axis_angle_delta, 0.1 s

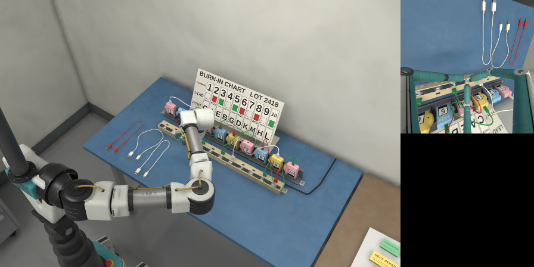R 621 -189 886, 9 41 -91, 51 76 40, 16, tips 0 -15 168, 13 7 167, -13 7 167. Base. Camera -272 -955 2300, 52 40 -75, 57 -82 -4

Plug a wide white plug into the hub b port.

position: -3.2 2.4 0.1; rotation: -0.43 0.52 -0.73 10.9; thumb: 0.0 -0.1 0.0; index: 0.0 0.0 0.0; middle: 0.0 0.0 0.0
base: 0.0 0.0 0.0
